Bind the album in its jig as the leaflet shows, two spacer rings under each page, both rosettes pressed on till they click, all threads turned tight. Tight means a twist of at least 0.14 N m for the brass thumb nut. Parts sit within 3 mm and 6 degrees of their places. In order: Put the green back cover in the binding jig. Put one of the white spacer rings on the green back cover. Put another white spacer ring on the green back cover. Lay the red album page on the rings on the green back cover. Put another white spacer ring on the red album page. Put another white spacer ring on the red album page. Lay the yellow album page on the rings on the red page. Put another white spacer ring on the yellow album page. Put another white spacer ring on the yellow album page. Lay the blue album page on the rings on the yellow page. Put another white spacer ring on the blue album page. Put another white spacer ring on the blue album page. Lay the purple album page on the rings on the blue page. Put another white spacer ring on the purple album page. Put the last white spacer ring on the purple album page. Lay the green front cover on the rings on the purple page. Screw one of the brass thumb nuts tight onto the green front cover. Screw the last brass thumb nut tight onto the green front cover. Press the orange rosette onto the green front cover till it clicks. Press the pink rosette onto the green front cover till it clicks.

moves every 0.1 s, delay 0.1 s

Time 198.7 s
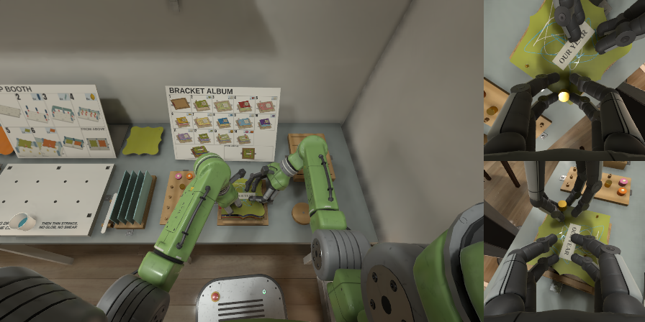C557 R508679329433571476466499594020t519482647i518518647m482519646r482483646e547619268 L487680321512599508554500416014t518515646i518485647m482484647r482516647e450618245 E495557

Rm500499501 L500500493500559500500r500488496
L499500493500558500500m500513496
L498500493499559500500
L496500493499559500500r500487495
Rr500498502 L494500494500559500500
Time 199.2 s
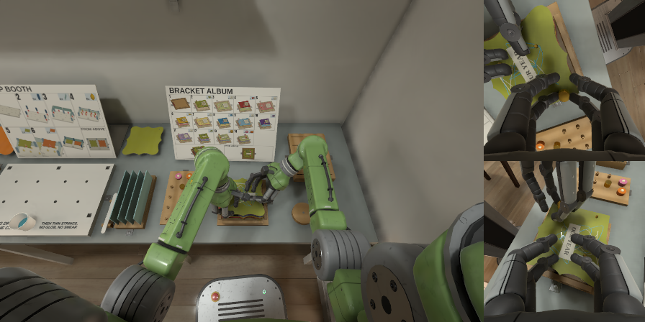C557 R508679329433571477466499594020t519482647i518518647m482518646r482482646e547619268 L487680317512599493448500414014t518515646i518485647m482484647r482516647e452620249 E495557

L493500496500558500500m500514495
L493500497500558500500
L493500499500559500500
L493500500500559501500
Rr500497501 L493500502500559501500
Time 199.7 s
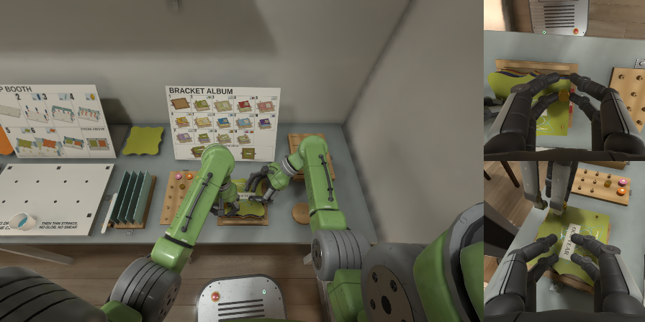C557 R508679329433571477466499594020t519482647i518518647m482518647r482482647e547619268 L482680315497599487402500519014t518515646i518485647m482484647r482515647e454623253 E495557

L493500503500559500500m500515494
Rm500501500 L494500505500558500500
L495500506500558501500r500487495
L497500506500559501500
Rm500501501 L498500507500559500500m500516494
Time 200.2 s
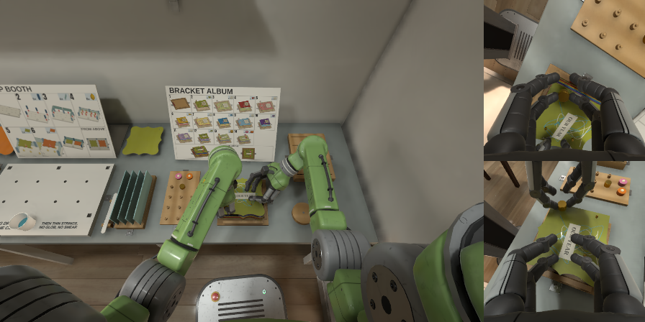C557 R508679329433571477466499594020t519482647i518518647m482518646r482482646e547619268 L479680318487599495462500593014t518515646i518485647m482484647r482515647e454628253 E495557

Rr500497502 L500500507500558500500
L502500507500559500500t500504500i500496500m500511494r500491495
L503500506500559500500t500507500i500493500m500507495r500495496
L503500505500551500500m500506495r500496496
L502499503500529500500i500496500m500505496r500497497
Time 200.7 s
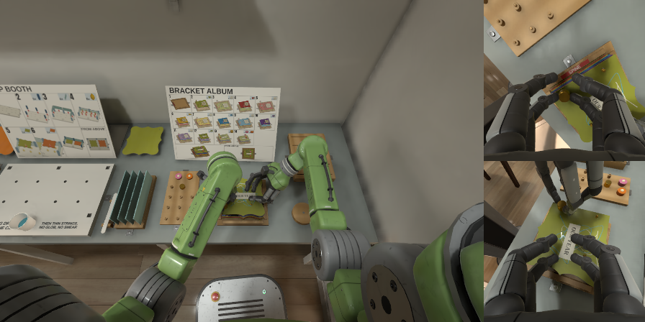C557 R508679329433571477466499594020t519482647i518518647m482518647r482482646e547619268 L480680322490599509571501571025t518521646i518480647m482484645r482517645e453636249 E495557

Rr500497502 L501499501501510500500m500503498r500497498
Lm500502499r500498499
Lm500501499r500499499
Lm500501500r500499500
Rm500502501r500496502 Lm500499500r500500501
Lm500499501r500501501
Lm500498501r500502501
L500500499500497500500m500497501r500503501
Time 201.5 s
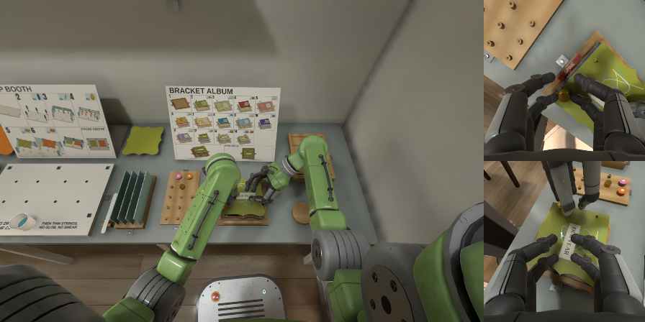C557 R508679329433571477466499594020t519482647i518518647m482518647r482482647e547619268 L480680323491599511577500564028t518522646i518478647m482482645r482518645e453637249 E495557

L498499497500478500500m500497501r500503501
L496499495500455500500m500497501
L496500494500443500500r500502500
L497500493500441500500r500501500
L499500492500441500500
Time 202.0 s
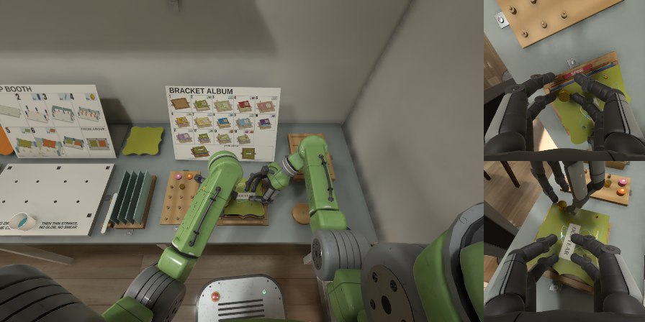C557 R508679329433571477466499594020t519482647i518518647m482518647r482482647e547619268 L479680321486599505531500595028t518522646i518478647m482478646r482522646e454633250 E495557

Rr500495502 L501500492500441500500
L503500493500441500500
L504500494500442499500
L505499495500442499500
L506500496500441500500
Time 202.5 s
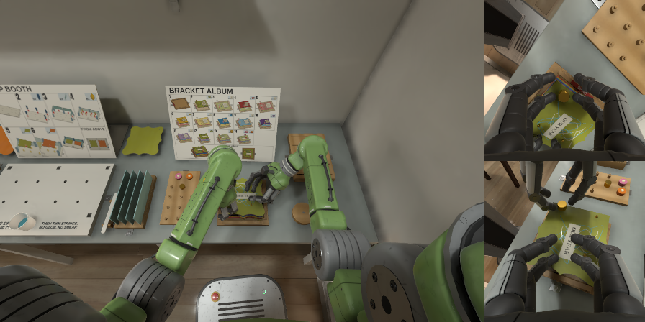C557 R508679329433571477466499594020t519482647i518518647m482518647r482482647e547619268 L480680316491599489422500562028t518522646i518478647m482478646r482522646e454623253 E495557

Rm500503501 L507500498499441500500
L508500499500441500500e498494498
L507500501500441500500
L506499503500441500500
L506499504500441500500
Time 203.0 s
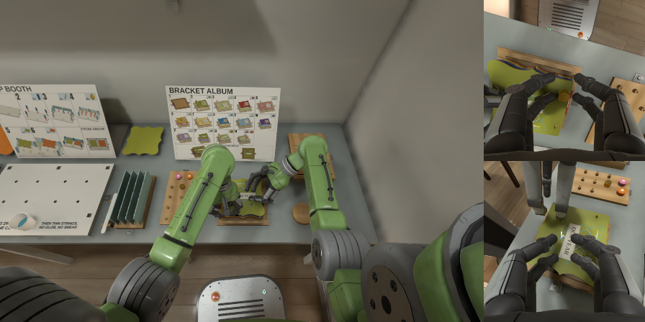C557 R508678329433571477466499594020t519482647i518518647m482518647r482482647e547619268 L484680315504599487405500467028t518522646i518478647m482478646r482522646e453619252 E495557

Re500501499 L505500505500442500500e496502491
L503500506501442500500e496504490
L502500506501442500500e496501489
L501500507500441500500e497502491
Rr500494502 L499500507500441500500e497503492
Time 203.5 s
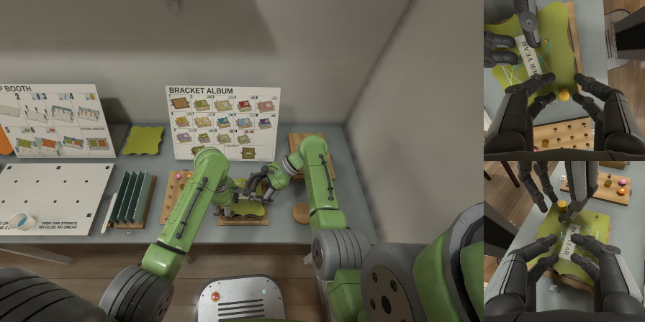C557 R508678329433571477466499594020t519482647i518518647m482518647r482482647e547619268 L487680319513599498487500401028t518522646i518478647m482478646r482522646e451618248 E495557

Rm500504501 L497500507501442500500e497500492
L496500507501442500500e498501493
L495500505501441500500e499502495
L494501503500441500500t500498500i500503500m500501500r500498500e500499497
L493500502500441500500t500495500i500505500m500504500r500496500e501499500
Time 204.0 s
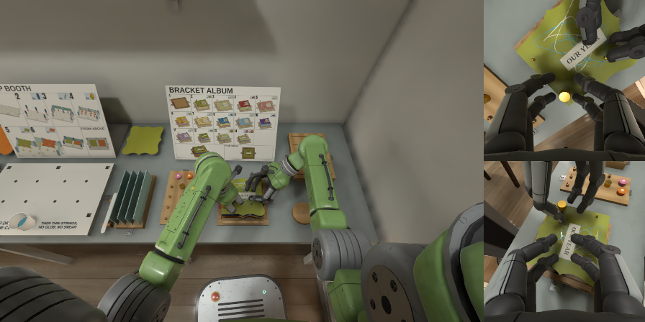C557 R508678329433571477466499594020t519482647i518518647m482518646r482482646e547618268 L485679323508599511583500444028t518522646i518478647m482478646r482522646e450619245 E495557

L493501501500444500500i500505500r500496500e502501502
L495501501501463500500t500495500i500505500m500504500r500496500e501501502
Li500504500m500504500r500496500e501500501
Lt500499500i500502500m500501500r500499500
L500500499t500497498i500507497m500506498r500493497
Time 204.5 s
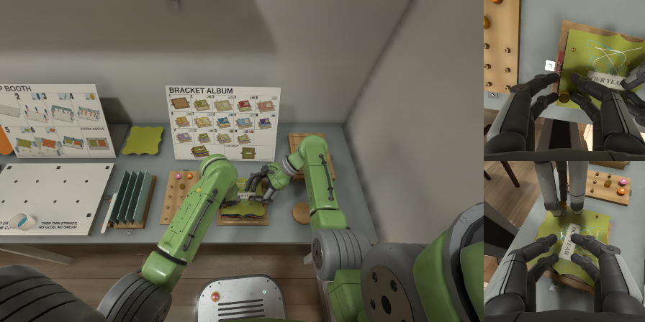C557 R508678329433571477466499594020t519482647i518518647m482518646r482482646e547618268 L482680324498599514598500518015t518515646i518484647m482483646r482518647e451619245 E495557

Lt500492496i500513494m500513495r500486494
Rr500493502 L502500499500517500500t500489495i500517492m500518492r500481492
L505501499499541500500
L507501498500555500500t500496498i500506497m500516493r500483493
L507500497500559500500t500503501i500496502m500506498r500493498
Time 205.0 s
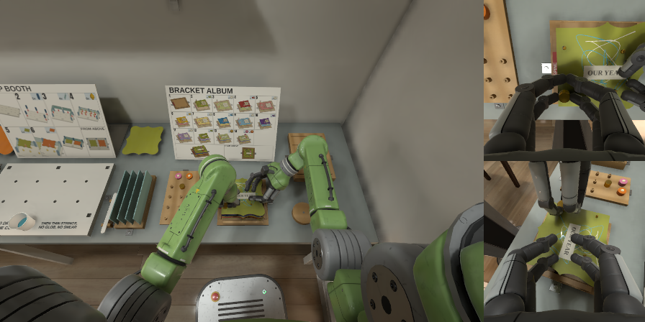C557 R508678329433571477466499594020t519482647i518518647m482518646r482482646e547618268 L484680323502599514599500488000t518508643i518496642m482485645r482516646e451620245 E495557

L506500495500559500500t500506502i500492503m500501499r500497499
L505500494500559500500t500505502m500502500
Rr500493503 L503500493500559500500t500499500i500499500m500507498r500492497
L502500492500559500500t500493497i500510496m500515494r500485494
Rm500505502 L500500492500559500500t500490496i500513494m500518492r500482492
